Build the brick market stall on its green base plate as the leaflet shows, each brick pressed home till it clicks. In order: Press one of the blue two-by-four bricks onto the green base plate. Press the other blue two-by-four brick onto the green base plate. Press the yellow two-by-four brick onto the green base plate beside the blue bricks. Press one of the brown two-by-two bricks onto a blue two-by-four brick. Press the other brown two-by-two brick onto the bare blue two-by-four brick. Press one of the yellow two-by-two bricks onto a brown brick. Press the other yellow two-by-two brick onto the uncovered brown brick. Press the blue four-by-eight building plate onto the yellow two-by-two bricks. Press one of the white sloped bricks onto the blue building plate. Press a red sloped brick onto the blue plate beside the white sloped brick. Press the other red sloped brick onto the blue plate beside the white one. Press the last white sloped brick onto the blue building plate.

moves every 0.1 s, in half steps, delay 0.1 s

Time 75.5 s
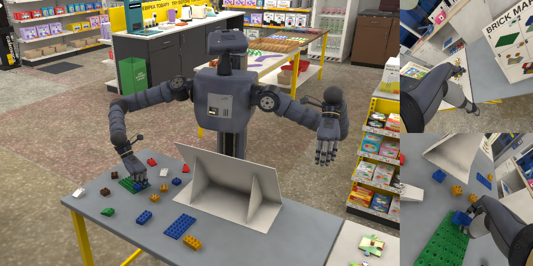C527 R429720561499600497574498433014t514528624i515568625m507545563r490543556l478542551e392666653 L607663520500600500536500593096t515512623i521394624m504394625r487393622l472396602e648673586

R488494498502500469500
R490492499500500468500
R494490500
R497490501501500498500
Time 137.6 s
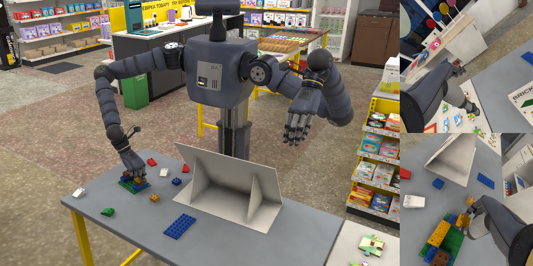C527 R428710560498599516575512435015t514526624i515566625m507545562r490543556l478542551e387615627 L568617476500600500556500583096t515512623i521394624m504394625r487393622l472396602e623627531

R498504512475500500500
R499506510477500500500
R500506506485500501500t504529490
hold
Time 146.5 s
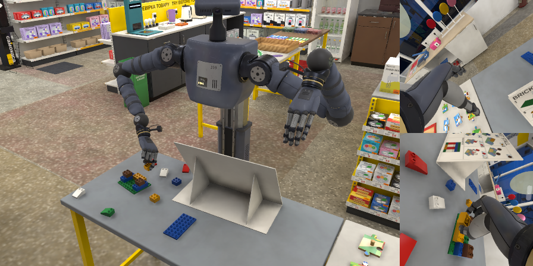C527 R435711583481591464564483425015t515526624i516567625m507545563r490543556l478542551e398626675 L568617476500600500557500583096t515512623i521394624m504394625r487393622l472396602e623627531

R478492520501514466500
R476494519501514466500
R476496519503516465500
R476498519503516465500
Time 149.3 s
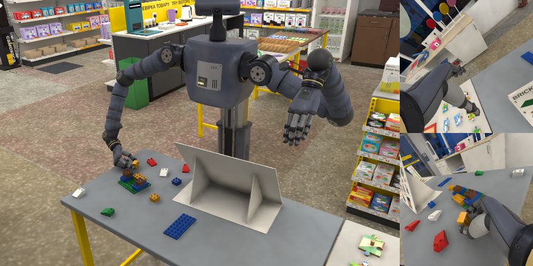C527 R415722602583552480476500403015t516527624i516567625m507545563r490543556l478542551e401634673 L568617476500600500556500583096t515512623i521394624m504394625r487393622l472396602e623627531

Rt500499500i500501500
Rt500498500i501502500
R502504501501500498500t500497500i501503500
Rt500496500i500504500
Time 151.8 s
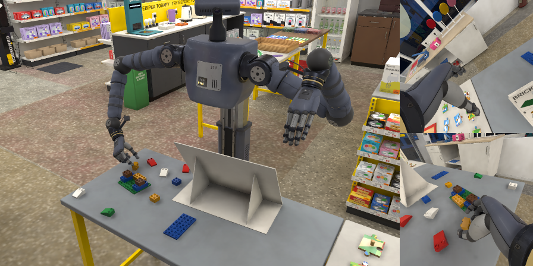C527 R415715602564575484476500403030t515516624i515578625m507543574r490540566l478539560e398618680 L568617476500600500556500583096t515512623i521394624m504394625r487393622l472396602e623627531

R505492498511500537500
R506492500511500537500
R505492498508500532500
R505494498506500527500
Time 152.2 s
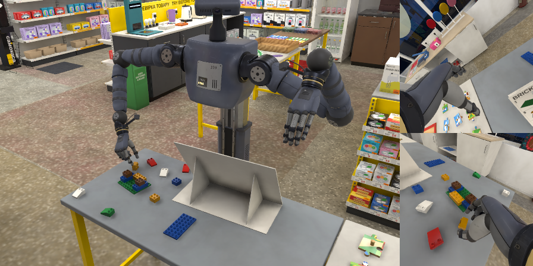C527 R415714602541591490476500403030t515516624i515578625m507543574r490540566l478539560e397611682 L568617476500600500556500583096t515512623i521394624m504394625r487393622l472396602e623627531

R503496497506500525500
R506496500509500529500
R506494500510500533500
R508494501509500537500
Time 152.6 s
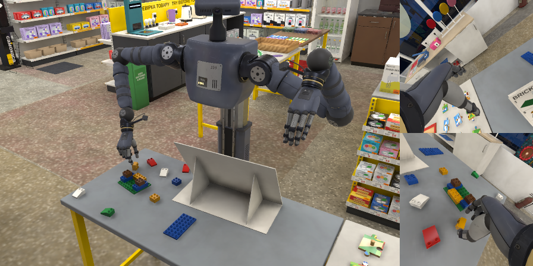C527 R415713602522597494476500403030t515516624i515578625m507543574r490540566l478539560e397608681 L568617476500600500556500583096t515512623i521394624m504394625r487393622l472396602e623627531

R509496499510500539500
R510496497510500539500e493522483
R510498497511500537500
R508500496509500537500
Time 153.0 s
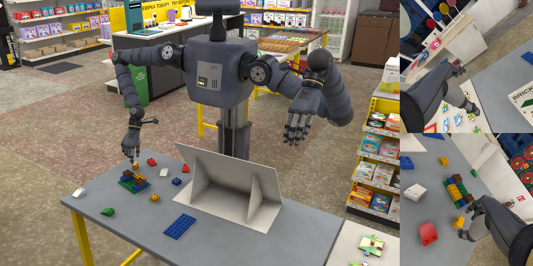C527 R416712602497600500476500403030t515516624i515578625m507543574r490540566l478539560e396611679 L568617476500600500556500583096t515512623i521394624m504394625r487393622l472396602e623627531

R511504499511500537500
R509504499511500537500
R507506498510500539500
R504508499510500539500
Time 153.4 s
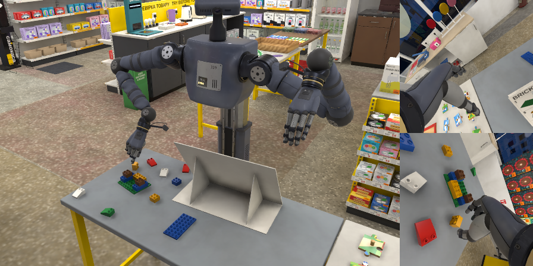C527 R417712602467594508476500403030t515516624i515578625m507543574r490540566l478539560e395621674 L568617476500600500556500583096t515512623i521394624m504394625r487393622l472396602e623627531

R504508499511500537500
R504508499509500537500e510558459
R504506499507500534500e514556460
R503504499507500528500
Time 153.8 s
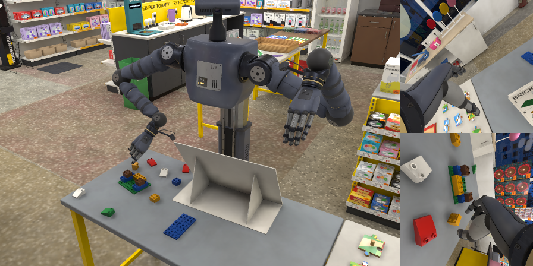C527 R417713602443581513477500403030t515516624i515578625m507543574r490540566l478539560e397634666 L568617476500600500557500583096t515512623i521394624m504394625r487393622l472396602e623627531

R503504499506500519500
R502502501503500510500
hold
hold
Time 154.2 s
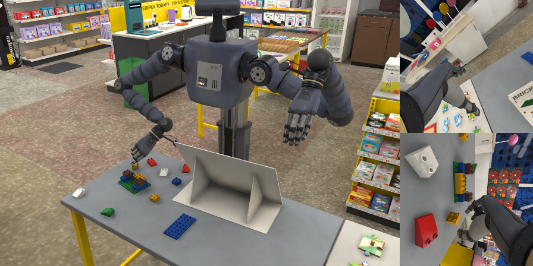C527 R417714602431571516477500403030t515516624i515578625m507543574r490540566l478539560e400640662 L568617476500600500556500583096t515512623i521394624m504394625r487393622l472396602e623627530

R500500500500500500500
R501502498
R496512499499500496500
R492522497499498491500
R492528499498498493500
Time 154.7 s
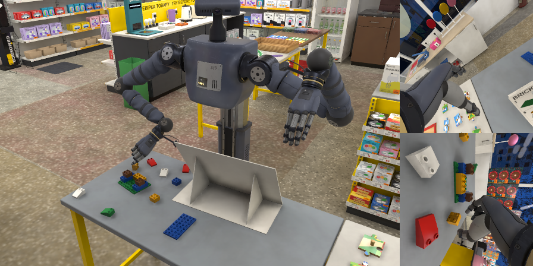C527 R417715602432572516477500403030t515516624i515578625m507543574r490540566l478539560e400641662 L568617476500600500556500583096t515512623i521394624m504394625r487393622l472396602e623627530

R496532499t500503500i500497500
R500528500t500505500i500495500
R501518498i500495500
R500510500t500504500i500495500
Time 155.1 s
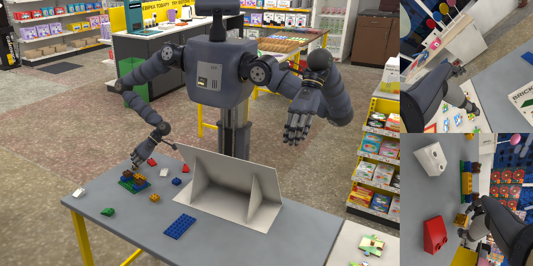C527 R416721601434574515478500403027t515518624i515575625m507543574r490540566l478539560e400642662 L568617476500600500556500583096t515512623i521394624m504394625r487393622l472396602e623627530

R500508500t500504500i500495500
Ri500495500
Rt499504500i500495500
Rt499504500i500495500
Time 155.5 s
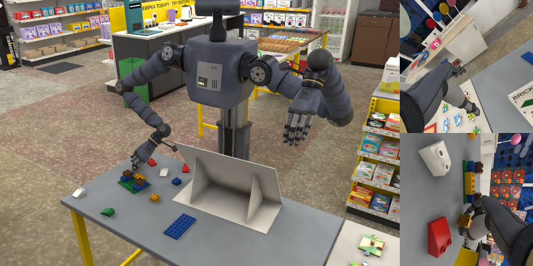C527 R416723601434574515478500403020t515522624i515570625m507543574r490540566l478539560e401642661 L568617476500600500556500583096t515512623i521394624m504394625r487393622l472396602e623627530

Rt499500500i500499500
Rt501507499i501492498m500500499r500500499l501500499
Rt502514496i502485495m500500497r500500497l501500497
R499496502t502520495i503481494
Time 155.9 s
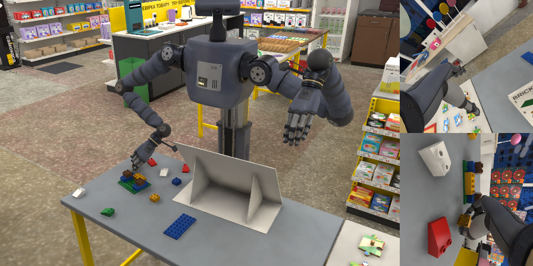C527 R416723601434574515478500403017t515524624i515567625m507543574r490540566l479539560e401642661 L568617476500600500556500583096t515512623i521394624m504394625r487393622l472396602e623627530

R499488502m500500497r500500497l501500497
R500478500t502520494i503481494m500500497r500500497
R500472500m500500497r500500497l501500498
R500480500m500500497r500500497l500500498
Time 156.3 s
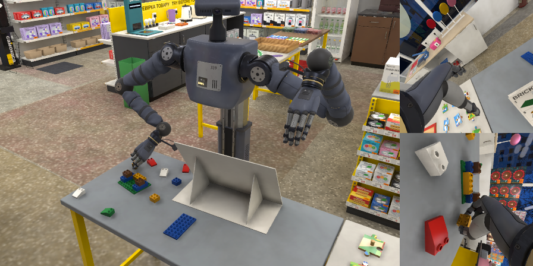C527 R416721601434574515478500403015t515525624i515566625m507543570r490540562l479539557e400641662 L568617476500600500556500583096t515512623i521394624m504394625r487393622l472396602e623627530

hold
Rt502519495m500500497r500501497l500500498
hold
Rm500501497l500501498
R498498499498500495500
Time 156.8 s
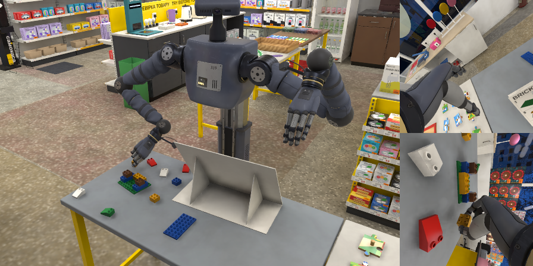C527 R416718601434574515478500403015t516525624i515566625m507543565r490540558l479539553e400640663 L568617476500600500556500583096t515512623i521394624m504394625r487393622l472396602e623627530

R498496499498500489500r499501499
R496494501494500479500
R496494501493500470500m500501499r500502499l500501499
R495494502492500468500
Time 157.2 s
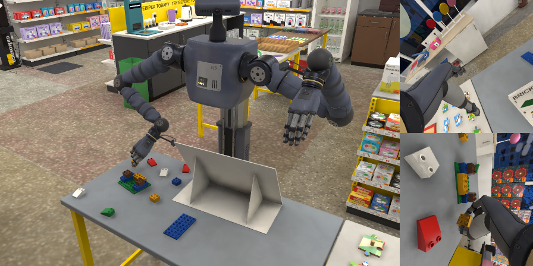C527 R416717601441579513478500403015t516525624i515566625m507544563r490541557l478540552e398636665 L568617476500600500556500583096t515512623i521394624m504394625r487393622l472396602e623627530

R495496502491500465500
R492498504491500463500
R490498503491500463500
R491500501491500465500
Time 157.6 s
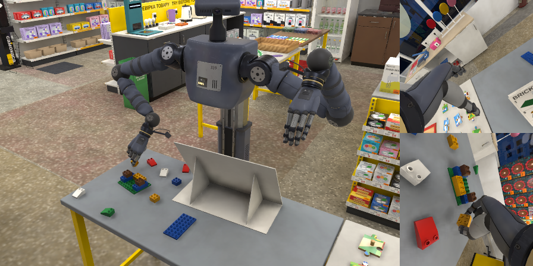C527 R416717601462592509478500403016t516525624i515566625m507545562r490542556l478541551e396625671 L568617476500600500556500583096t515512623i521394624m504394625r487393622l472396602e623627530

R491502501491500465500
R493502502491500463500
R491502501491500463500
R493504502491500463500
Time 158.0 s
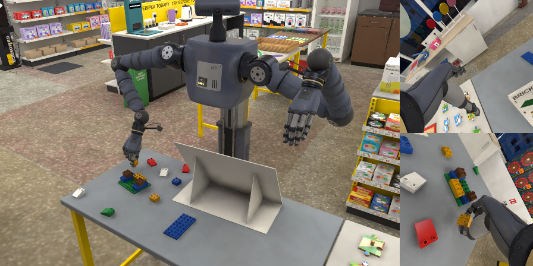C527 R415718602488599503477500403016t516525624i515566625m507545562r490542556l478541551e396616676 L568617476500600500556500583096t515512623i521394624m504394625r487393622l472396602e623627530

R492504504491500463500
R493504502491500465500
R493504502491500465500
R496504501491500465500
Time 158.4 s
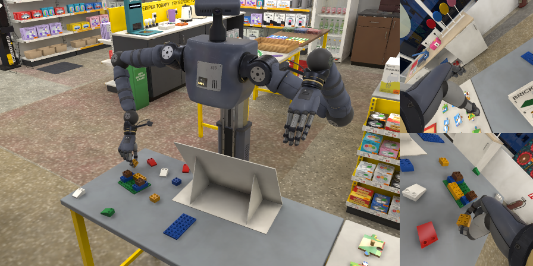C527 R414718602514599497477500403016t516525624i515566625m507545562r490542556l478541551e396612679 L568617476500600500556500583096t515512623i521394624m504394625r487393622l472396602e623627530

R496504501492500468500
R497506503494500468500
R495506502493500466500e513526511
R494506500491500465500
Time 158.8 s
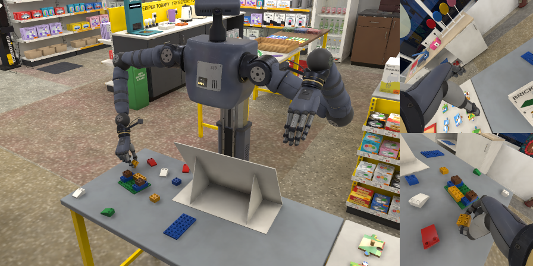C527 R414719602537592492477500403016t516525624i515566625m507545562r490542556l478541551e397615681 L568617476500600500556500583096t515512623i521394624m504394625r487393622l472396602e623627530

R495508502491500465500
R494506498491500465500
R496504501492500468500
R496502501493500472500
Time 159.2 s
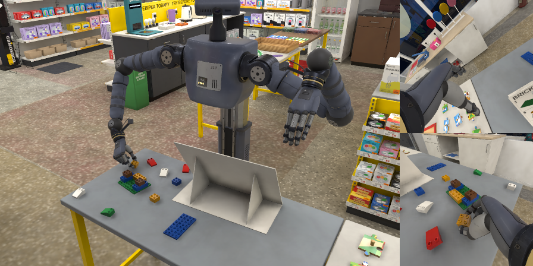C527 R414720602560579486477500403016t516525624i515566625m507545562r490542556l478541551e399622680 L568617476500600500556500583096t515512623i521394624m504394625r487393622l472396602e623627531

R498502499494500479500
R500506500496500486500
R500514500
R500518500
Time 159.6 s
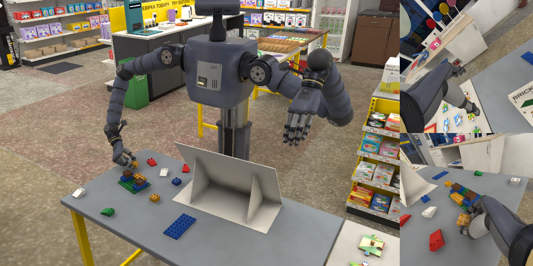C527 R414721602572568483477500403016t516525624i515566625m507545562r490542556l478541551e400628678 L568617476500600500557500583096t515512623i521394624m504394625r487393622l472396602e623627531

R500514500
R500508500t500510498i501490498
R500504500t500499500i500499500
R500502500t500499500i500501500
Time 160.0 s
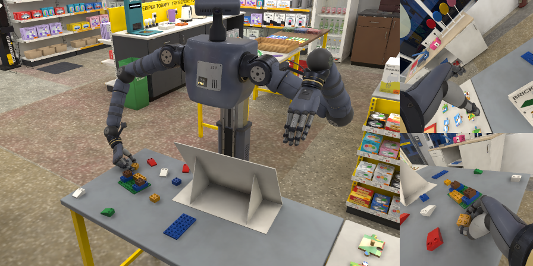C527 R414723602572567483477500403016t515525624i515566625m507545562r490542556l478541551e401630677 L568617476500600500557500583096t515512623i521394624m504394625r487393622l472396602e623627531

Rt500498500i500503500
Rt500497500i500504500
Rt500493500i500508500m500499503r500499502l500499501
Rt500493500i500508500m500499506r500497503l501497503
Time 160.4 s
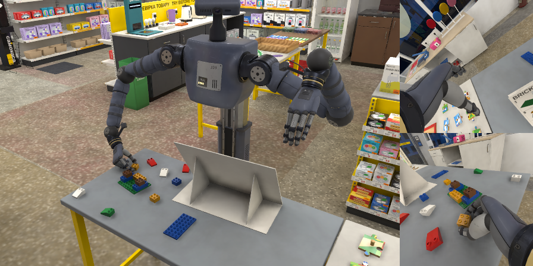C527 R414724602572567483477500403021t515522624i515570625m507545562r490542556l478541551e401631677 L568617476500600500556500583096t515512623i521394624m504394625r487393622l472396602e623627531

Rr500498506l501498505
Rm499500506
Rm499500506r500500503
Ri500501500r500500502l500500502
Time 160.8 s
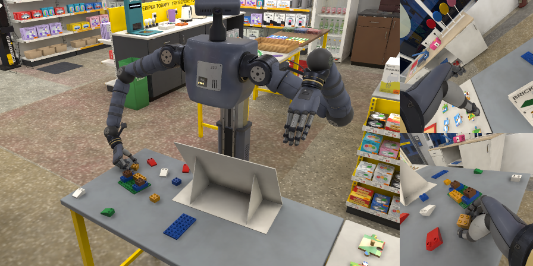C527 R414724602572567483477500403031t515516624i515578625m506544569r490540562l479539556e401631677 L568617476500600500556500583096t515512623i521394624m504394625r487393622l472396602e623627531

Rr500500502
Rm500500501r500500502l500500502
Rr500500502
R500496500l500500502
R500490500r500500501
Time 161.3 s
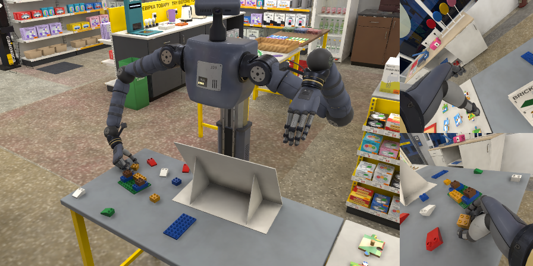C527 R414724602572567483477500403031t515515624i515579625m506544574r490540565l478539559e401631677 L568617476500600500556500583096t515512623i521394624m504394625r487393622l472396602e623627531

R500482500
R502476501
R502478501501500503500
R500486500501500509500
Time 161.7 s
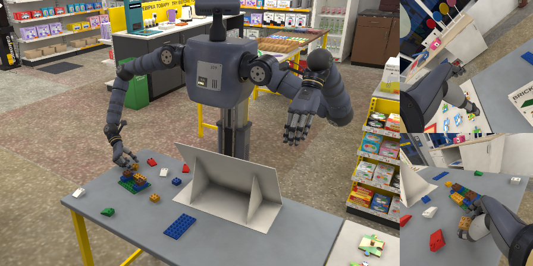C527 R414720602572567483477500403031t515515624i515579625m506544574r490540566l478539560e400628678 L568617476500600500556500583096t515512623i521394624m504394625r487393622l472396602e623627531

R501490498503500516500
R503492499507500523500
R504492499507500528500
R504490499508500532500
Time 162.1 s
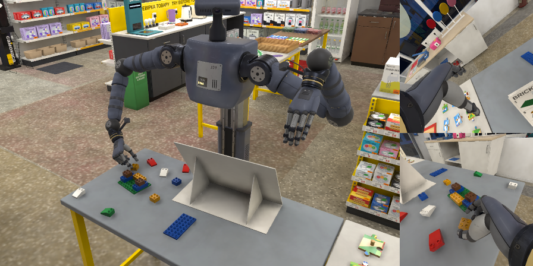C527 R414718602564575485477500403031t515515624i515579625m506544574r490540566l478539560e399622680 L568617476500600500556500583096t515512623i521394624m504394625r487393622l472396602e623627531

R506490500507500534500
R506490500508500532500
R506492500507500528500
R503494499506498521500
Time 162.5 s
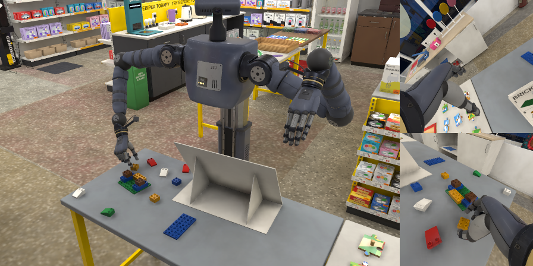C527 R414717602542590490477500403031t515515624i515579625m506544574r490540566l478539560e398615682 L568617476500600500556500583096t515512623i521394624m504394625r487393622l472396602e623627531

R501496498504500514500
R501496496501500511500
R505498498501500511500
R504498499502500511500
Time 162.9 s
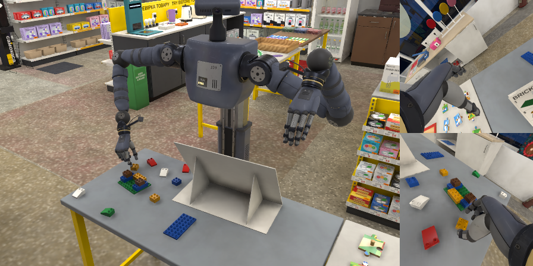C527 R415716602532594492477499403031t515515624i515579625m506544574r490540566l478539560e397611681 L568617476500600500556500583096t515512623i521394624m504394625r487393622l472396602e623627531

R503496499505500516500e485480482
R504496499506500525500
R506498500508500532500
R508502503511500531500
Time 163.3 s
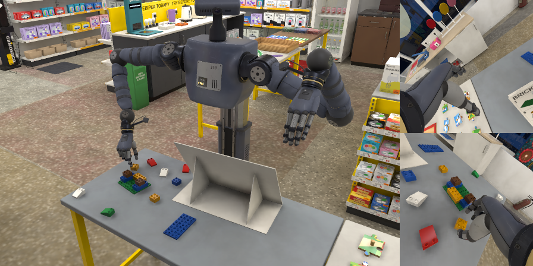C527 R415715601518598495477499403031t515515624i515579625m506544574r490540566l478539560e395609678 L568617476500600500556500583096t515512623i521394624m504394625r487393622l472396602e623627531

R506504502508500526500
R502502501506500519500
R502500501503500510500
R500500500501500504500
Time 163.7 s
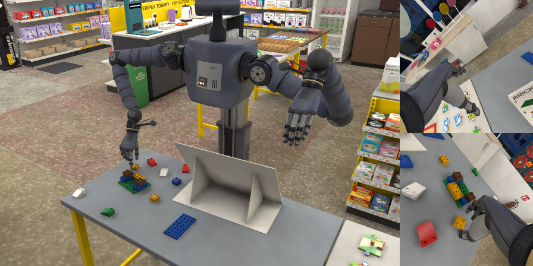C527 R415716602502600500477500403031t515515624i515579625m506544574r490540566l478539560e394610676 L568617476500600500556500583096t515512623i521394624m504394625r487393622l472396602e623627530

hold
hold
R500510500
R500520500t500504500i500496500
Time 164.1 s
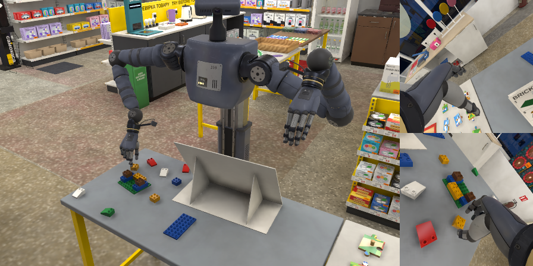C527 R415716602500600500477500403031t515515624i515579625m506544574r490540566l478539560e394610675 L568617476500600500556500583096t515512623i521394624m504394625r487393622l472396602e623627530

R500526500501502498500t500505500i500495500
R500524500i500495500
R500518500500500500500t500504500i500495500
R500512500t500504500i500495500
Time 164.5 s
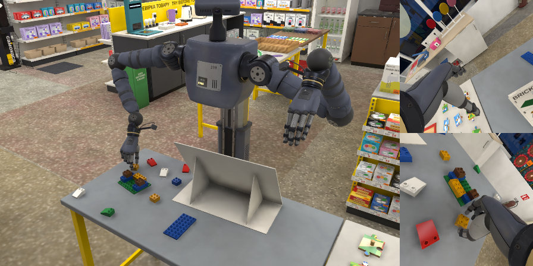C527 R415721602501600500476500403025t515519624i515574625m506544574r490540566l478539560e393613673 L568617476500600500556500583096t515512623i521394624m504394625r487393622l472396602e623627530

R500508500t500504500i500495500
Rt500504500i500494500
R500502500t500504500i500494500
Rt500501500i500499500
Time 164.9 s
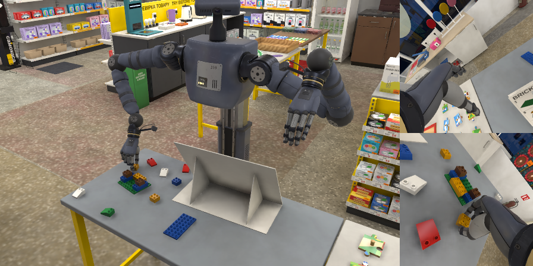C527 R415722602500600500477500403018t515524624i515569626m506544574r490540566l478539560e393615672 L568617476500600500556500583096t515512623i521394624m504394625r487393622l472396602e623627530

Rt500506499i501493498l501500499
Rt501514496i502485495m500500497r500500497l501500497
R500498500t502520494i503480493
R500492500m500500497r500500497l501500497
R500480500m500500497r500500497l501501497
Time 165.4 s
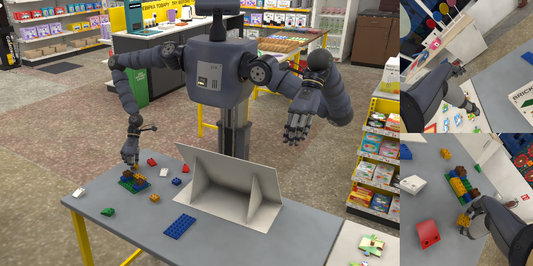C527 R415722602500600500477500403015t516525624i515566625m506544571r490540563l479539557e393615672 L568617476500600500556500583096t515512623i521394624m504394625r487393622l472396602e623627531

R500472500i502481494m500500497
R500462500m500500497r500500497l500500498
R500458500m500500497r500500497l500500498
R500470500
